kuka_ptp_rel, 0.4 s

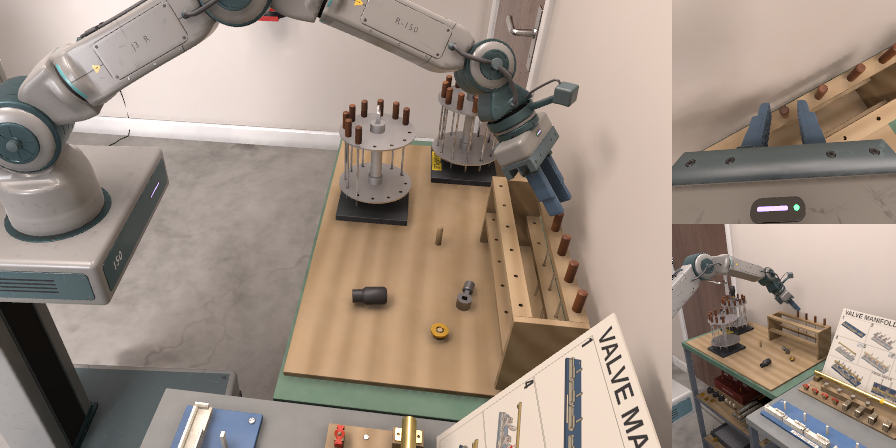R joints -10 55 -14 60 -19 34 48, 848 -38 206, 55 -32 -77, -50 -86 0, 30. Torso joints 541. Camera 554 -733 691, -4 79 -61, 100 5 0

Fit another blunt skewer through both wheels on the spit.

PTP_REL {A1 0.36, A2 2.48, A3 -0.22, A4 -1.04, A5 0.08, A6 -1.41, A7 0.50}
